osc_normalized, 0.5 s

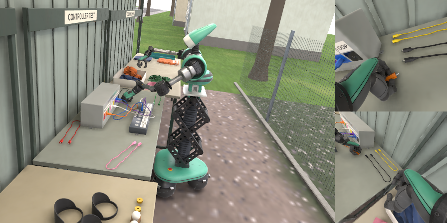R 488 -413 1035, -15 25 -96, 87 49 -1, 16, tips 17 25 107, 17 68 108, 6 44 75, -10 41 66, -21 39 60. L 550 30 816, 10 -26 -96, -94 -35 -1, 2, tips 18 -34 106, 18 -58 107, 7 -43 66, -9 -40 59, -21 -40 53. Base. Camera 198 2245 1646, -1 -93 -36, -99 -4 13

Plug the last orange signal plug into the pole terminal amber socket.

[0.000, 0.000, 0.000, 0.000, 0.000, 0.000, 0.67, 0.000, 0.000, 0.000, 0.000, 0.000, 0.000, 0.000, 0.000, 0.000, 0.000, 0.000, 0.000, 0.000, 0.000, 0.000, -0.005, 0.006, 0.084, 0.000, 0.000, 0.000, 1.00, 0.000, 0.000, 0.000, 0.000, 0.000, 0.000, 0.000, -0.007, -0.013, -0.005, -0.010, -0.011, -0.004, -0.010, -0.010, 0.000, 0.000, 0.000]
